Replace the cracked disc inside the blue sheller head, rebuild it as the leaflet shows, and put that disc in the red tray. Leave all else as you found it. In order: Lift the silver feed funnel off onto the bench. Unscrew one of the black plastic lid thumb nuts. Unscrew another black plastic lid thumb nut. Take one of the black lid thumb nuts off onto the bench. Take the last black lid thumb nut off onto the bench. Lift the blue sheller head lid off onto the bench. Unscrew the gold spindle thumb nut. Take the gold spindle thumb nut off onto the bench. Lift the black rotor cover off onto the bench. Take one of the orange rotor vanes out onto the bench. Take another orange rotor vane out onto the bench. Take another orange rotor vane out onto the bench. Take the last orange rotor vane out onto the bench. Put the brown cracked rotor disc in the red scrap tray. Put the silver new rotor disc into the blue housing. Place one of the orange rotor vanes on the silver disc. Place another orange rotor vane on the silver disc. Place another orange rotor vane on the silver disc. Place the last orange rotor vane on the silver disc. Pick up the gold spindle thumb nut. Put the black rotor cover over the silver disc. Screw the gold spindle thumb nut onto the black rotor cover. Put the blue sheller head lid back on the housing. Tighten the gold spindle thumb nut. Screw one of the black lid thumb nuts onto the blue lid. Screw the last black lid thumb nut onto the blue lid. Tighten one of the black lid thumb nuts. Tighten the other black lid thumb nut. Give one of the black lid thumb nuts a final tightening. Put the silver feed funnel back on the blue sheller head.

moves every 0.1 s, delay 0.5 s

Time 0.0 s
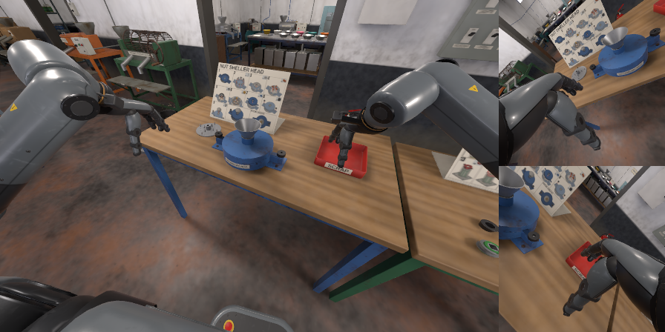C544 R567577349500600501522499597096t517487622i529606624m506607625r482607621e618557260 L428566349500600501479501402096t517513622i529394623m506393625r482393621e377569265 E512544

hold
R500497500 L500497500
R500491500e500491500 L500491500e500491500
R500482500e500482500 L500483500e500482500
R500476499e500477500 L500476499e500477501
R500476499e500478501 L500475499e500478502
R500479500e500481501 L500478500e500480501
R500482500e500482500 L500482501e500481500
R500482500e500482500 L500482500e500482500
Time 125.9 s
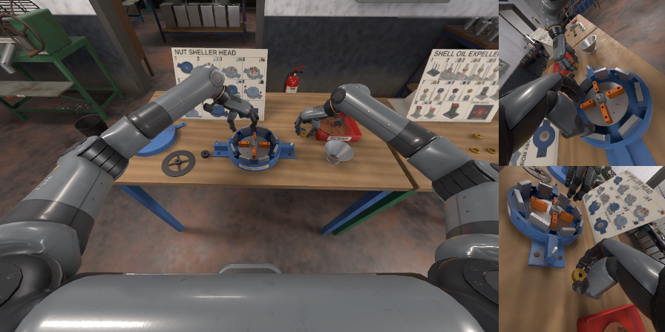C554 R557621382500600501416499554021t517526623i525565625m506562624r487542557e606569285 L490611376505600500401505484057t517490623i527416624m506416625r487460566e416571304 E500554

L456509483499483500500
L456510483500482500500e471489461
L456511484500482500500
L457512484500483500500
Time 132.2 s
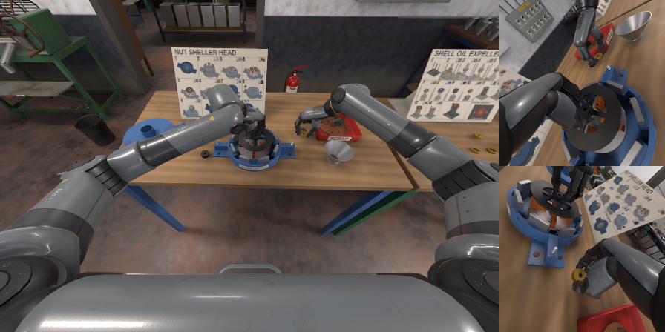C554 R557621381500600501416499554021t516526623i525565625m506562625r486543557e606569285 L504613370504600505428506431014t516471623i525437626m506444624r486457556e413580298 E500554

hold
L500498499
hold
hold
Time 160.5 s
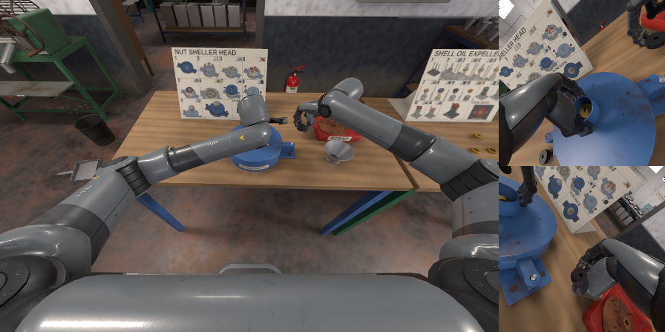C554 R553614384500600501451499587026t516524623i525567625m506566624r487542556e608567284 L503614370500600502508502400050t516489624i526421625m506422625r486457556e426583301 E500554

R497509498t503525492i499485495m500490496 L447512493499492501500r500500504e463506479
Rt503519495i499488496m500493497 L447517492500492501500e464507475
R500500500499500501500 L449521492500492500500r500500502e466507473
L451524492499492500500r500500501e469506471
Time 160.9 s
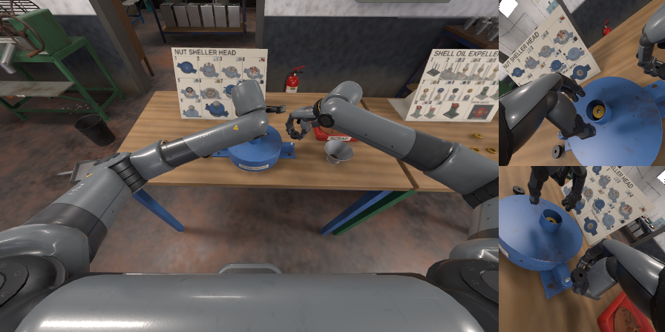C554 R544612370501600500439500579025t516524623i525567625m506565624r486543556e612565279 L498604369501600502512502401068t516496624i527411625m506412625r487459561e423581302 E500554

R500500500500500500500t502520495 L453528492499492501500e473505471
L457529493500493501500e477503473
L467526495499494500500
L478519497500496500500
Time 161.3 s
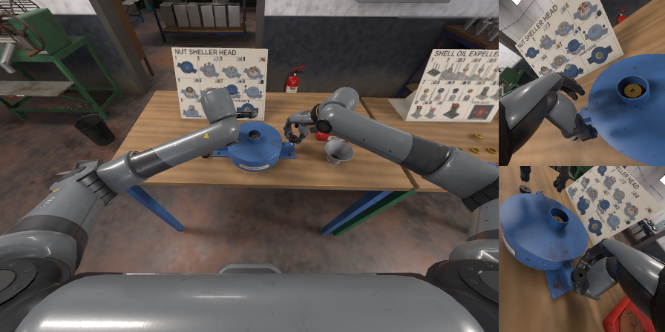C554 R543615368500600500438500578026t517524623i525567625m506565624r486543556e613566278 L475609365500600502524502403073t517498624i528409625m506409625r487460566e408583293 E500554

R501499500 L490510498500498501500
hold
hold
hold
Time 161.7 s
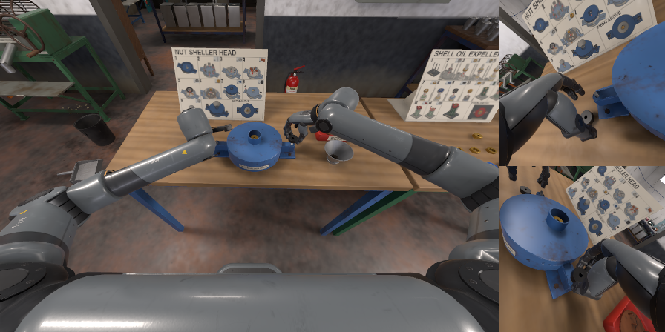C554 R543615369500600500438500578026t517524623i525567625m506565624r486543556e613566278 L455621362499600501534501406073t517498624i528409625m506408625r487460567e396585281 E500554

hold
hold
hold
R500500500 L500500501
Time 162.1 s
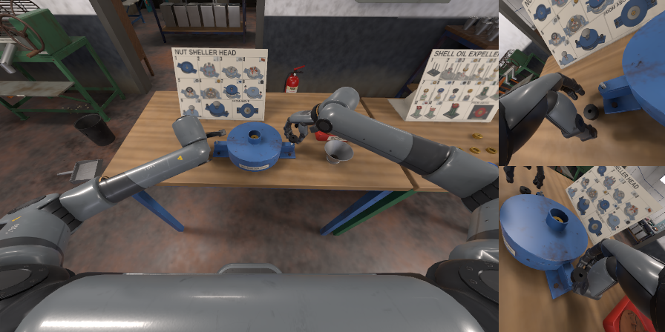C554 R543615369500600500438500578026t517524623i525567625m506565624r486543556e613566278 L451625361499600501537501407073t517498624i528409625m506408625r487460567e393586277 E500554

hold
hold
R500500500
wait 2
R500504500 L500507501t500495500i500503500m500505500
R499508500501500500500 L499514502t500490500i499508500m500511500
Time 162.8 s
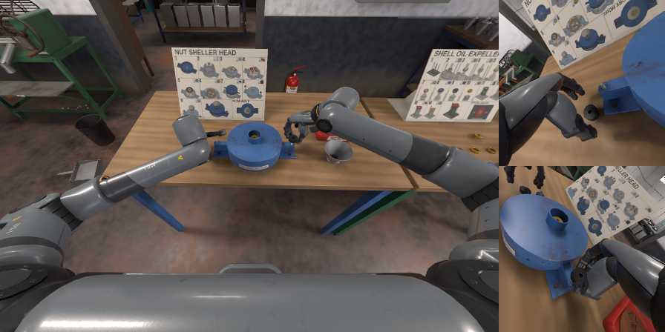C554 R543615369500600500438500578026t517524623i525567625m506565624r486543556e613566278 L451625362499600501537501407073t517498624i528409625m506408625r487460567e393586277 E500554

R499509500 L499517501500500499500t500489500i499509500m500512500
R500507500500502500500 L500515500t500490500i499509500m500512500
R500507500500513499500t502523493i499487496m500493498 L500509500t500490500i499510500m500513500
R501507501500525499500t503526492i499485496m500491498 Lt500491500i499511500m500513500
R501506500499532500500t503529491i499484495m500490497 Lt500491499i499513499m500513499
R501506500499533501500t504528491 Lt500490499i499515499m500511499
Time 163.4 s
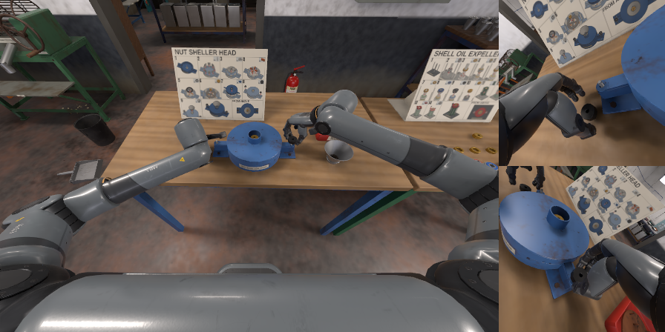C554 R543617369500600501438499578026t517524623i525567624m506565624r486543556e612567278 L451629362499600501537501407060t517491624i527414625m506416625r487460567e394587277 E500554

R501507500500533500500m500489496 Lt500490500i499510500m500506500
R501506499500531500500 Lt500497499i500502499m500502499
R499502501500519500500 Lt502485496i500506497m500506496r500500498
R499500500500507500500 Lt503474491i499511495m500511494r500500497
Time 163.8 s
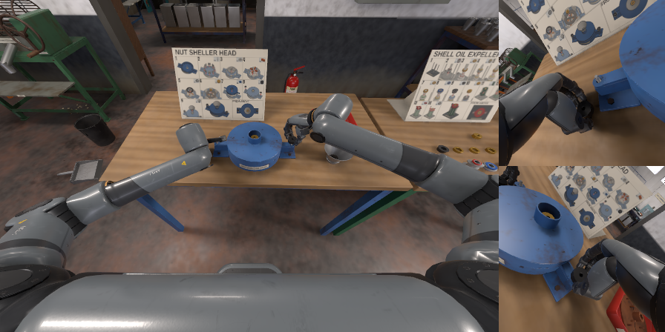C554 R543617369501600501459499591025t516525623i525567625m506566624r486543556e612569278 L451632362499600501537501407034t517480624i526427625m506432625r487460567e394588276 E500554

L500496500t503472491i499513496m500512495
L500490500t503472491i499516496m500513495r500500497
L500482500r500500497
Rt505525493i499485496m500490497 L500478500m500514494r500500497
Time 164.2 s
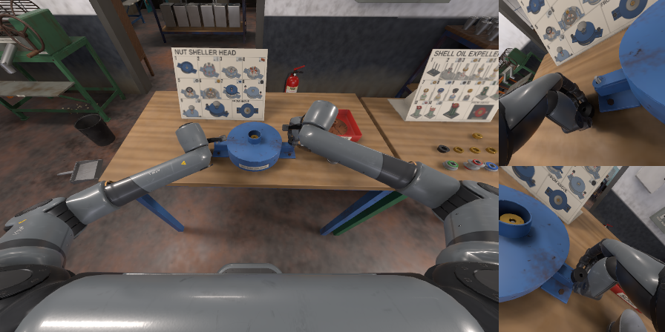C554 R543619369500600501503499600025t515525623i525567625m506566625r486543556e608577279 L451632362499600501537501407027t516478624i525433625m506437625r487460567e394588276 E500554

Rt505519495i499488497m500493498 L499480500r500500497e497491505
Rt505521494i499487496m500492497 L499485500
Rt505524493i499485496m500490496 L500492500r500499497
Rt505527492i499484495m500489496
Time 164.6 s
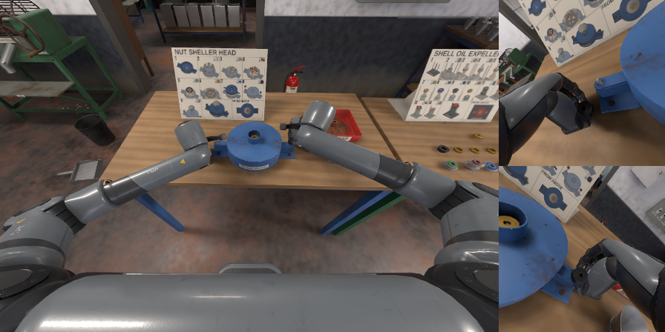C554 R543619369500600501506499600025t515525623i525567624m506566625r486543556e607577279 L451629362500600501537501407024t517476623i525433625m506437624r487460563e394587276 E500554

Rt505528491i499483495
Lr500499499
hold
hold
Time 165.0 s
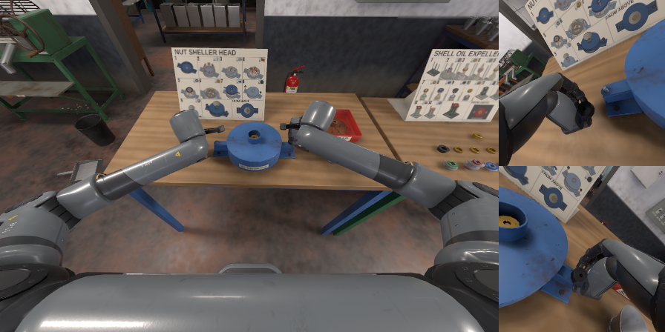C554 R543619369500600501506499600026t516524623i525567625m506566625r486543556e607577279 L451622362500600501537501407024t517476623i525433625m506438624r487460559e393584278 E500554

L504492503500496500500
L509484506500492500500
L516478512500488500500
L522477516500486500500
L524486517500487501500
L521498514500488501500
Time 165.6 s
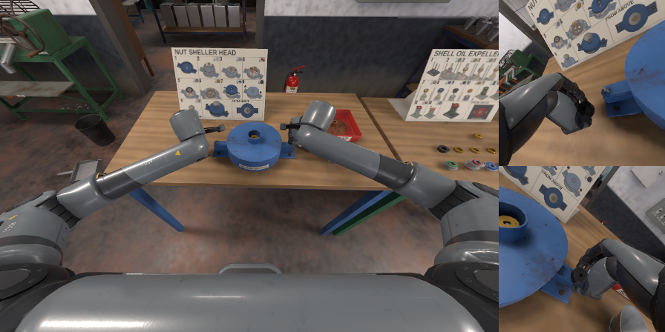C554 R543619369500600501506499600025t516524623i525567625m506566625r486543556e607577279 L451621362499600501538501407024t517476623i525433625m506438624r487458557e393584278 E500554

L513508509500492500500
L505514503501495500500
L500511500
hold
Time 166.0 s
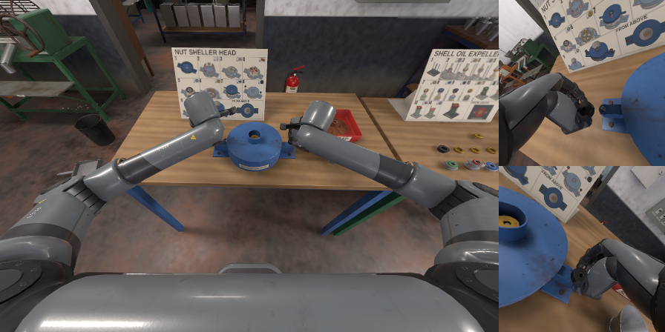C554 R543619369500600501506499600025t516524623i525567625m506566625r486543556e607577279 L459612368500600501554501416024t517476623i525433625m506438624r487458557e402585288 E500554

hold
hold
hold
hold
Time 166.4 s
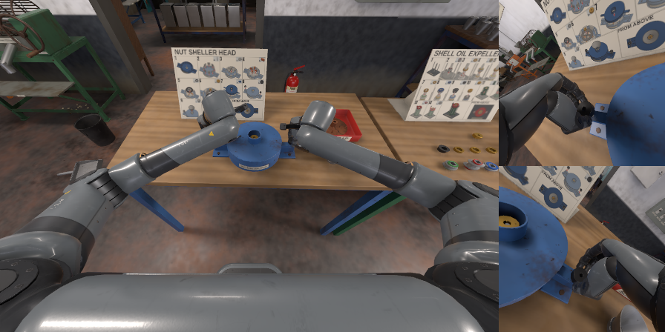C554 R543619369500600501506499600025t516524623i525567625m506566625r486543556e607577279 L464616371499600501563501422024t517476623i525433625m506438624r487458557e412586293 E500554

L499504499499500500500
L499507499
L499509499
L499508500500502500500
L500505500500514500500e486495495
L500501501500526500500i499515495m500512495r500499499e476490491
L500501501499531500500
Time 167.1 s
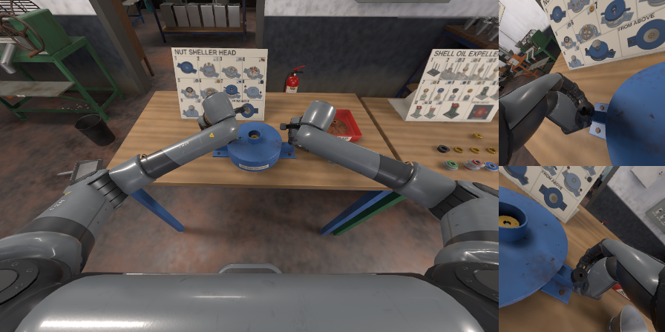C554 R543619369500600501506499600025t516524623i525567625m506566625r486543556e607577279 L464617371499600501563501422024t517476623i525433625m506438624r487458557e412586293 E500554

L500501500499532499500
L500502500500533499500
L501502500500531500500
L501501499500518500500
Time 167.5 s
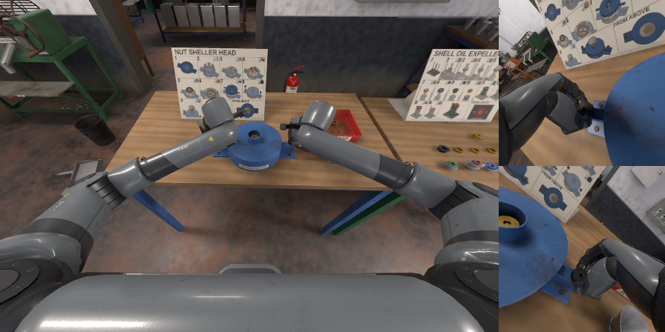C554 R543619369500600501506499600025t516524623i525567625m506566625r486543556e607577280 L463620371499600500556501417024t517476623i525433625m506438624r487458557e409586292 E500554

hold
L500501499499501499500
hold
hold
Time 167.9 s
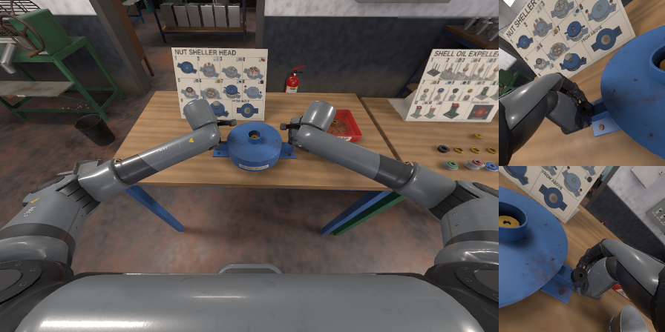C554 R543619369500600501506499600025t516524623i525567625m506566625r486543556e607577279 L463620371499600501511501401024t517476623i525433625m506438624r486457556e399582286 E500554

R499501500t505521494i499487496m500492497 L501502499t503479494i499512496m500510496
R499502500t502507499i500496499m500497499 L501503499t501493499i500504499m500503499
Rt500499500i500501500m500501500 Lt500501500i500499500m500499500
R497502502t500499500i500501500m500501500 L499503501t500501500i500499500m500499500
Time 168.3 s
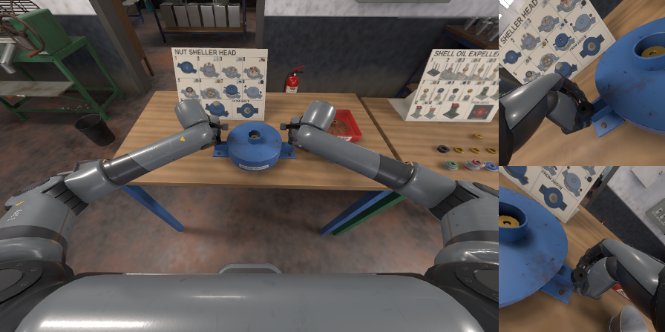C554 R543619369500600501506499600025t516524623i525567625m506566625r486543556e607577279 L464619371499600501494501400024t517476623i525433625m506437625r486457556e396580284 E500554

R490502512t500499500i500502500m500502500 L492502511t500502500i500499500m500499500e500495504
R484500523t501499500i500503500m500502500e482500521 L486501522t500502500i500498500m500498500e502493507
R488500529t502499500i501506500m500507500r500499502 L490500530t500503500i501495500m500493500r500501502e508494512
R500501530t502499499i501509500m500511500r500499505 L500500530t500503499i501490500m500486500r500501505
R515501523t500500499r500497506 L514500522i501492500r500501506
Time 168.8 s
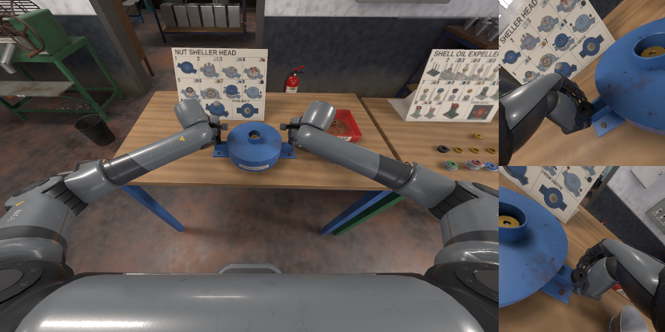C554 R543619369500600501506499600029t516522623i525568625m506567625r486543556e607578280 L464620371499600501494501400027t517477623i526431625m506436625r486457556e396581285 E500554

R526500511t499501500r500498506 L525499511t503501500r500501505
R529500495t497501500r500499505 L528498495t505499501i500499500r500501505
R525500483t495498500r500500504 L525498482t508501501r500501504
R512501474t493492500 L513501473t507508501r500501503
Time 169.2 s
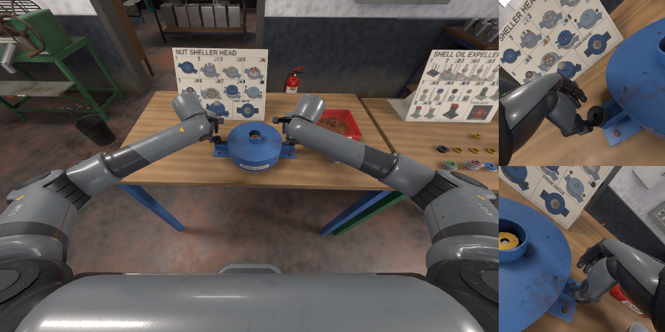C554 R539619378500600500506500600042t518513624i526573625m506571625r487542558e602578286 L460620380499600500494500400040t515486624i526428625m506431625r487458557e398578288 E500554

R496502471t495487501 L497502471t504514501
R479500481t498488501 L479500481t500512501r500500501
R471499496t500494500 L471501495t498502500
R475501511t502501500e484502517 L475503510t497497500
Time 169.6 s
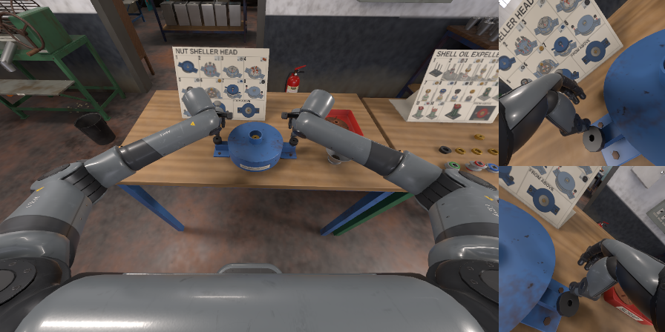C554 R547618380500600501506499600039t521524623i526579625m506579625r487540565e603576284 L468620382499600500493500400039t514477622i526421625m506421625r487459564e404579291 E500554

R486502521t503504500 L486501520t497494500
R502501523t503505500 L501499524t498494500
R514501521t502507500 L515499522t499495500
R523500512t500508500 L523499511t501495500
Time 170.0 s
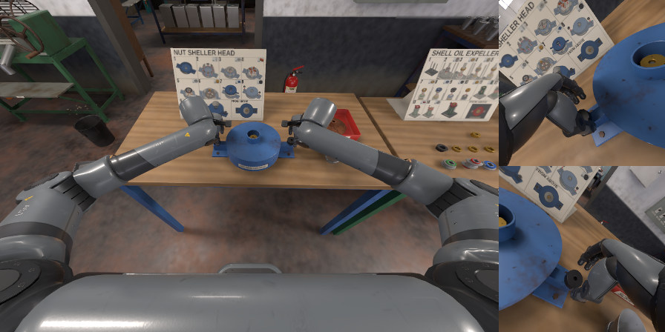C554 R543619373500600501506499600051t514511624i526579625m506579625r487540567e606577281 L464620375499600501494501400052t520490624i526421625m506421625r487460566e399581288 E500554

R529501500t497507500 L528500499t504495500e513501510
R526501485t495502500 L525500485t506499500
R516501475t494497500 L517501475t506505501
R499502472t495491501 L500501472t504511501
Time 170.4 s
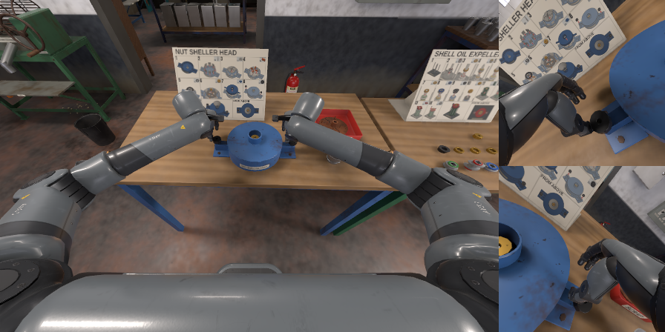C554 R539619380500600500506500600052t519510624i526579625m506579625r487540567e600578287 L460620382499600500494500400050t514487624i526421625m506421625r487460567e399579288 E500554

R483501477t498489501 L482501478t501512501
R473500492t500489501 L473501493t499507500
R470501506t503492501 L471502506t496505500
R479501519t505498500e482500519 L479502518t495500500
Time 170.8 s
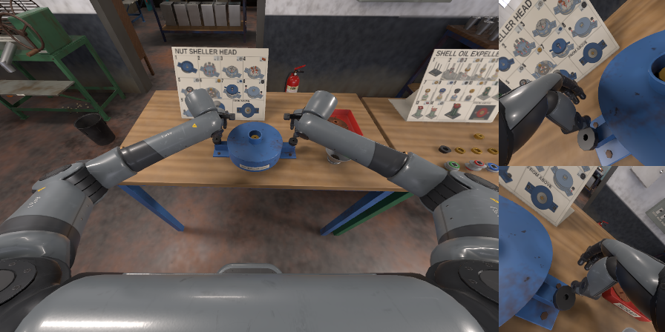C554 R548619378500600501506499600037t518526623i526579625m506579625r487540567e604576283 L469620380499600500494500400037t517475623i526421625m506421625r487460567e403579291 E500554

R493501525t506504500 L492501525t495496500
R510501522t504508500 L510500523t497494500
R523500515t502509500 L523500515t499495500
R528500500t499507500 L528499501t502494500
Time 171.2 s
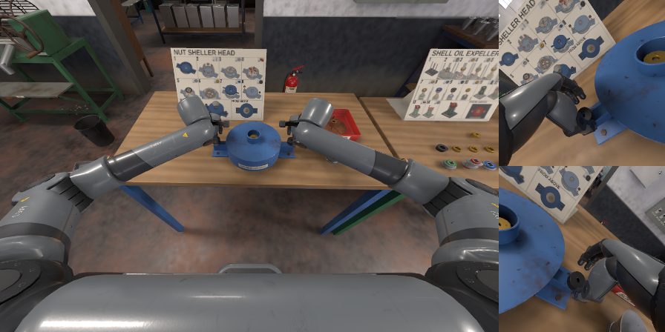C554 R541619373500600501506499600052t511510624i526579625m506579625r487540567e605578282 L463620375499600500494500400052t522490624i526421625m506421625r487460567e398580287 E500554

R528501487 L528499488t505496500
R518502476t494498500 L519500477t506502501
R504502471t494491500 L504502471t505509501e488502489
R486502476t496486501 L486502476t502512501
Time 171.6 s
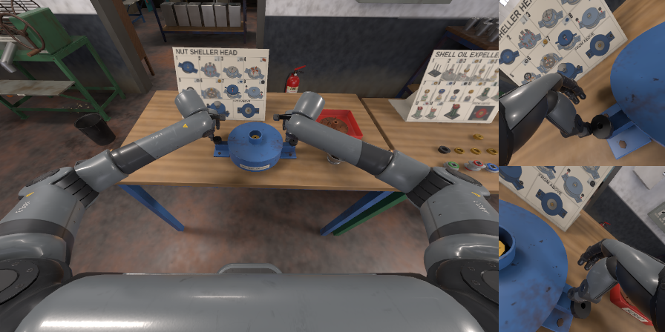C554 R541619381500600500506500600051t521512624i526579625m506579625r487540567e600577287 L462621383499600500494500400051t513488623i526421625m506421625r487460567e401579289 E500554

R473500488t499487501 L473501487t500511501
R470500504t501491501 L470501503t498508500
R476501516t504497500 L475502516t495504500
R491501523t505503500 L490502524t495498500
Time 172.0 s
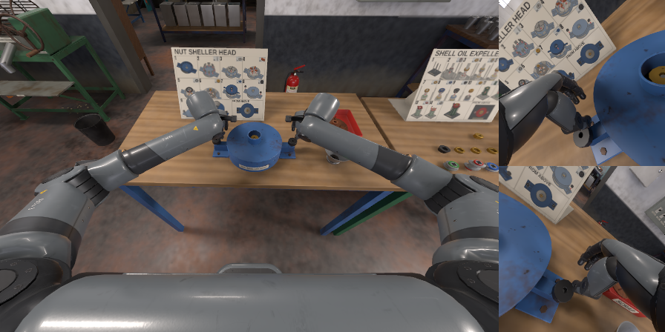C554 R548619376500600501507499600036t517526623i526579625m506579625r487540567e604576282 L470620378499600500494500400038t518476623i526421625m506421625r487460567e403581291 E500554

R507501524t504506500 L506501525t497494500
R521501515t502507500e504493501 L521500515t499494500
R528500504t500508500e513492493 L528499504t502493500
R528501490t496506500 L528499490t505494500
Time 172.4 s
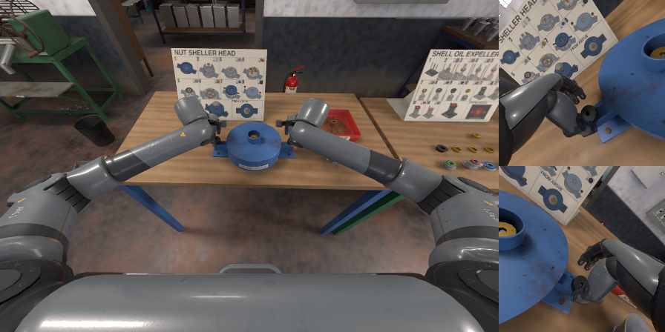C554 R540619375500600501506499600056t513507623i526579625m506579625r487540567e603578284 L461621376499600500494500400055t520492624i526421625m506421625r487460567e397580287 E500554

R522502478t493500500 L523500478t508500501
R508503472t492493501 L508502472t507507501
R490502473t495487501 L490502473t504512501
R474500486t498488501 L474500485t500508501e479495484
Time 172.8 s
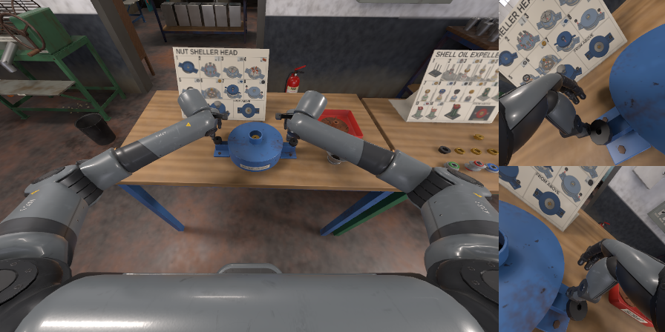C554 R543619382500600501506499600048t523514624i526579625m506579625r487540567e601577287 L464621384499600500494500400048t511486623i526421625m506421625r487460567e403579290 E500554

R469500501t500492500 L469501500t498505500
R476501514t503497500 L477502515t496501500
R488502523t505502500 L488502523t495497500
R504501524t505507500 L504501524t496494500
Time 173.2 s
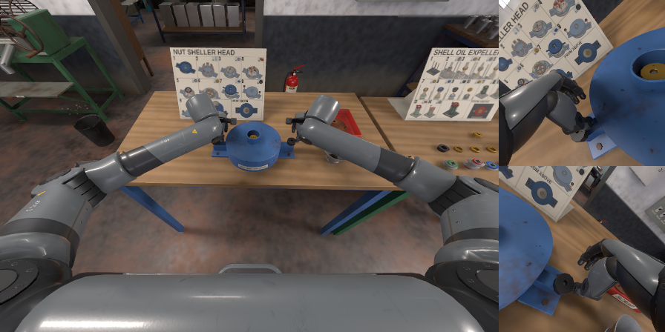C554 R547620374500600501506499600041t515521623i526579625m506579625r487540567e605576281 L468621376499600500494500400043t519481623i526421625m506421625r487460567e402581290 E500554

R518501519t503510500 L517500520t499492500
R526500506t500510500 L526500508t502492500
R530501493t497508500 L529499494
R522502480t494501500e520494482 L522500480t506499500
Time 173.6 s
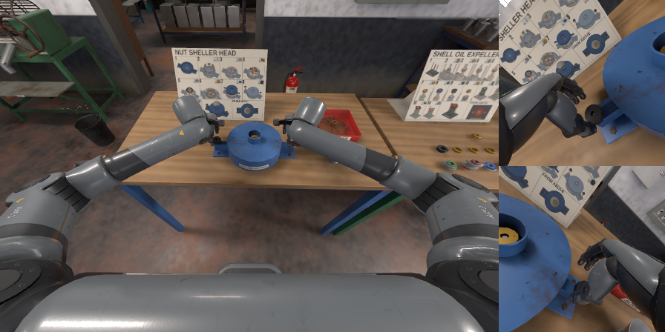C554 R538620376500600501506499600057t514505623i526579625m506579625r487540567e602578285 L460621378499600500494500400054t518492624i526421625m506421625r487460567e397579287 E500554

R510502471t494495501 L510501471t505506501
R492501467t495490501 L492502468t503510501
R477499471500496499500t498488501 L477501471500496500500t500511501e476499480
R480499483500479499500t500492500 L479500483500479500500t499508500
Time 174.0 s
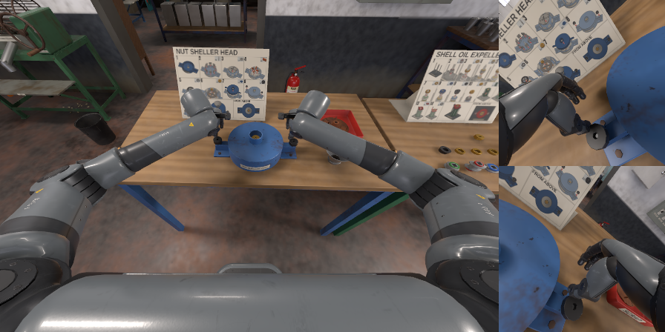C554 R545619381500600501506499600042t522520623i526579625m506579625r487540567e601577286 L466621383499600500494500400042t512480623i526421625m506421625r487460567e404579291 E500554

R491501495499461500500t502497500 L491501494500461500500t498503500
R502502500499453500500t502501500 L502500500500453501500t498500500
R506501500500455501500t502502500 L506500501500455501500t499498500
R502499500500472501500 L503500500500472501500
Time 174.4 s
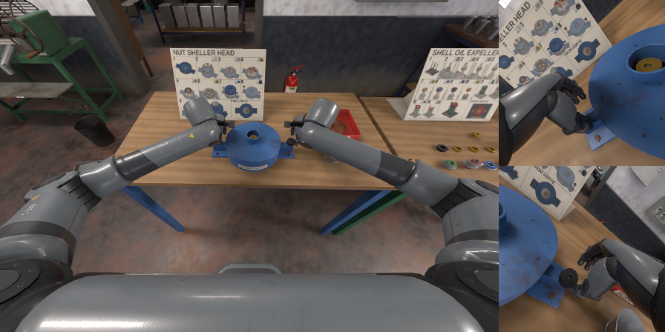C554 R545620372500600501506499600044t514518623i526579625m506579625r487540567e606576280 L467621373499600500495500400045t519482624i526421625m506421625r487460567e400582289 E500554

R499497500500490501500 L499499499500490501500
R498498499
L500500499
hold
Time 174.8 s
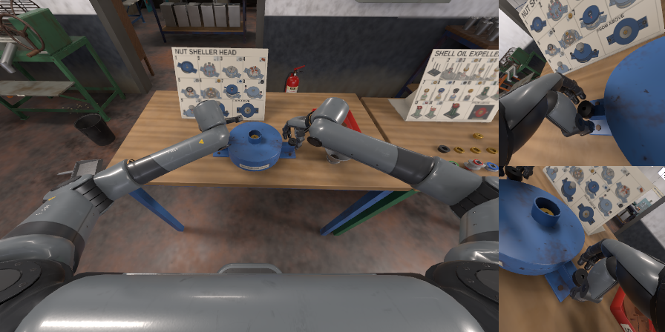C554 R542620368501600500451500587048t516514623i526579625m506579625r487540567e611571277 L463621370499600500549500413049t517487624i526421625m506421625r487460567e405586289 E500554

hold
R500501500
R500501499 L500500500
L501500500
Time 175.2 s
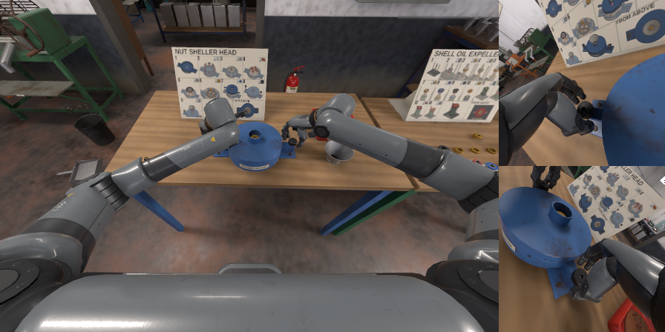C554 R543619369501600501438500578048t517515623i526579625m506579625r487540567e613567278 L464620370499600500563501422048t517486624i526421625m506421625r487460567e413588292 E500554

R501500500
hold
hold
Rt500505500i499494500m500494500 Lt500494500i499506500m500506500
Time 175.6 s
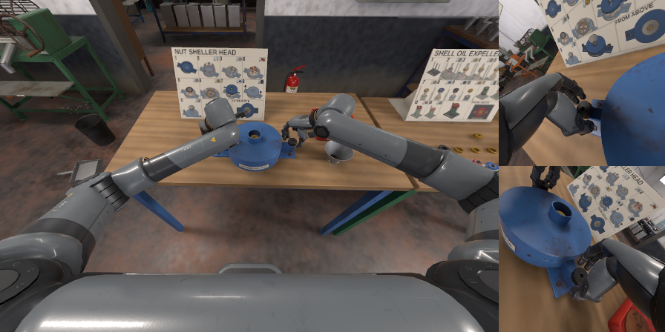C554 R543620369500600501438500578048t517515623i526579625m506579625r487540567e612567278 L464621370499600500562501422048t517486624i526421625m506421625r487460567e412588292 E500554

Rt500511500i499489500m500488500 Lt500489500i499511500m500512500
Rt500512500i499487500m500487500 L500500500t500488500i499512500m500512500
Rt500511500i499487499m500487499 Lt500489500i499513500m500513500
Rt500499500i500498500m500498499 Lt500497499i500502499m500502499
Rt501509497i500495498m500495497r500500499 Lt501486496i500507497m500505497r500500498
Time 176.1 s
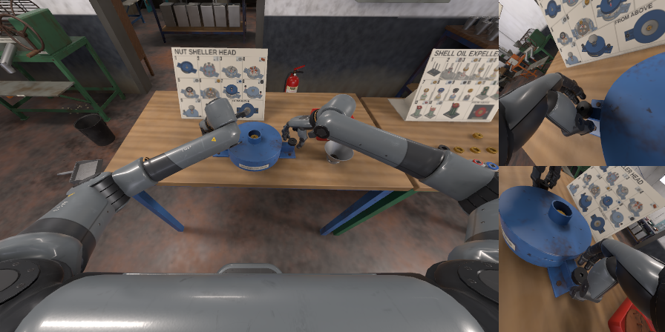C554 R543620369500600501438500578048t517515623i526579625m506579625r487540567e612567278 L464621370499600500562501422048t517486624i526421625m506421625r487460567e412588292 E500554

Rt502521493i499490496m500491495r500500497 Lt503475492i499511496m500509495r500500497
Rt503529490i499486495m500487494 Lt503472491i499513496m500511495
R500499500500508500500t502527492i499486496r500500497 L500499500500508500500t503471491i499515496m500513495r500500497e490495497
R500499500500524500500i499485496m500486495r500500497 L500500500500524500500i499516496r500500497
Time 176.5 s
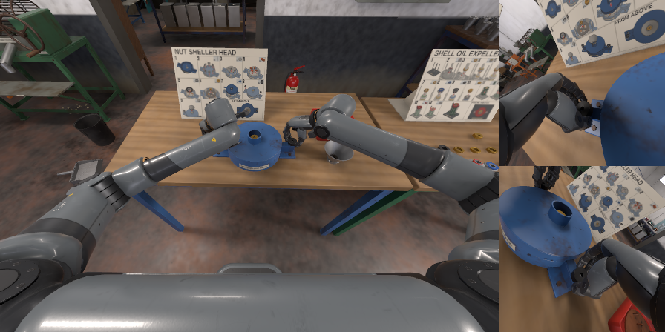C554 R543620369500600501438500578028t517523624i525568625m506568626r487540567e612567278 L464621370499600500562501422029t517477624i525432626m506433626r487460567e412588292 E500554

R500499500500535499500r500500497 L500500500500535499500t503475492i499514496m500512496
R500499500501539499500t503527491r500500497 L500500499500539499500t503477494i499513497m500510497r500500497
R501499500501539500500 L500500499499539500500t503475492i499514496m500511496e471484486
R501499500500539500500t504527491m500485494r500501497 L500500499499539500500t503472491i499516496m500513495r500499497
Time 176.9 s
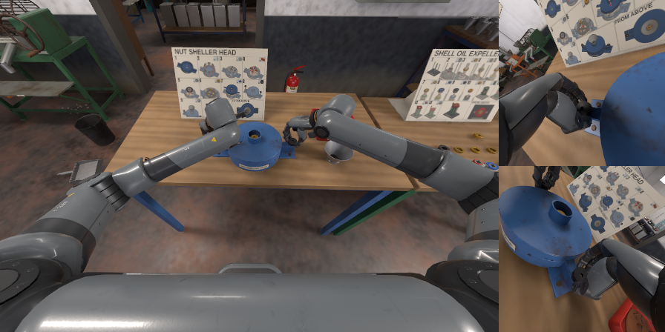C554 R543620369500600501438500578026t517525623i525567624m506567624r487540564e612567278 L464621370499600500562501422027t516476623i525432624m506433624r487460564e412588292 E500554

R501499500500539500500e480514516 L500500499499539500500i499516495
R501499500500539500500 L500500499500539499500r500499498
R501499500500539500500r500501499 L501500498499538499500r500499498
R501499499500539499500 L501500498499539499500
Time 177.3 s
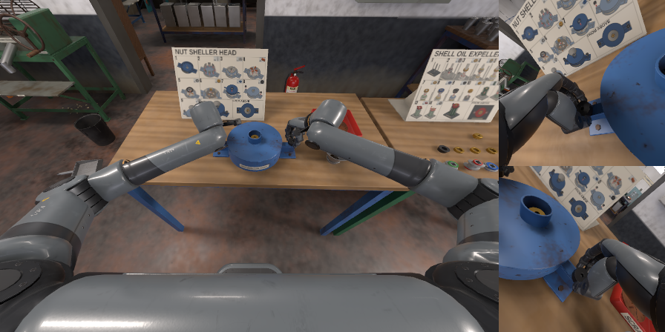C554 R543620369501600500478500598026t516525623i525567625m506568625r487540561e610573277 L465621371499600500521501402026t517475623i525432625m506434624r487460561e402584287 E500554

R501499499500530499500 L501500498500530499500
R501499498500515499500t507527491i499487496r500501499 L501500498500515500500
hold
Rt510527491
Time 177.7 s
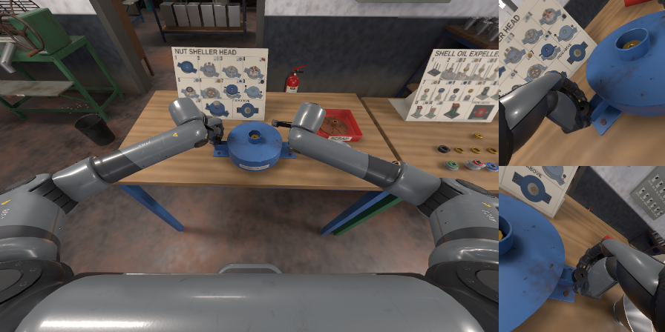C554 R543620369500600501536500593026t515525623i525567625m506568625r487541558e602580283 L464621371498600500464500407026t517475623i525432625m506434624r487459558e393576283 E500554

hold
R502498498t505514497i499493498m500492497 L501499498t502485497i499508498m500506498
R502497498t499500500i500499500m500499500 L501498498t500501500i500501500m500501500
Rt499499500i500501500m500501500 Li500499500m500499500
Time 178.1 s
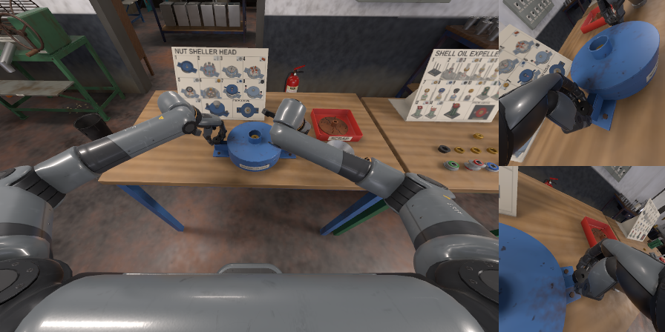C554 R543620369500600501571499571026t512525623i525566624m506568625r487542557e592585288 L465621370499600501429500429026t517475623i525432625m506434624r487458556e391571284 E500554

Rt499499500i500502500m500502500 L501500498t500501500i500498500m500498500
R501493497t500499500i500502500m500502500 L500501498500489500500t500501500i500498500m500498500
R501485498t500499500i500502500m500503500 L500501498500470500500t500502500i500498500m500498500
R502477498503496500500t502494500i501507500m500506500r500499504e509490500 L500500499500456500500t500507500i501493500m500491500r500501504
